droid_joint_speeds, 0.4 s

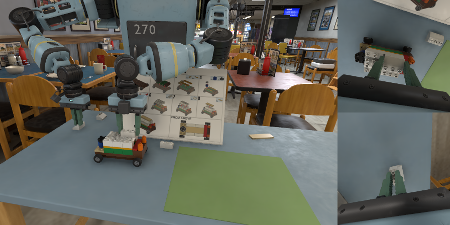R joints 78 63 -112 117 -126 58 -108, 294 -310 31, -1 1 -100, -7 -100 0, 9. L joints 78 2 -89 69 -115 81 66, 461 -39 93, 0 -1 -100, 4 100 -1, 47. Torso joints 487. Base. Camera 1044 137 401, -92 -7 -37, -9 100 2

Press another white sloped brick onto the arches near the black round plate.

[0.00, 0.00, 0.00, 0.01, 0.00, 0.00, 0.00, 1.00, 0.00, 0.00, 0.00, 0.01, -0.01, 0.01, 0.01, 0.68, -0.001, 0.000, 0.000, 0.000]
